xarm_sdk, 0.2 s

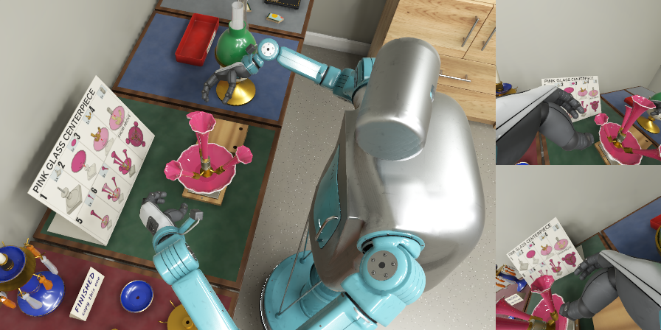R 454 -380 211, 27 90 -33, 84 -39 -37, 60, tips 16 9 125, 24 84 125, 7 85 125. L 496 61 346, -23 -73 -65, -96 29 0, 40, tips 15 -19 125, 24 -74 126, 6 -75 125. Base. Camera 307 537 1308, 2 -53 -85, -100 -9 4
right.set_servo_cartesian([453.8, -379.6, 211.4, -132.3, -60.2, 21.5])
right.set_gripper_position(530)
right.move_thumb(15.5, 9.5, 124.9)
right.move_index(24.1, 84.1, 125.2)
right.move_middle(6.6, 84.6, 125.4)
left.set_servo_cartesian([495.9, 60.6, 346.4, 179.7, -49.6, -106.9])
left.set_gripper_position(358)
left.move_thumb(15.0, -19.0, 124.6)
left.move_index(23.6, -74.3, 125.5)
left.move_middle(6.1, -74.6, 125.0)
base.move(0.0, 0.0, 0.0)

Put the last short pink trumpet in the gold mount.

finish()
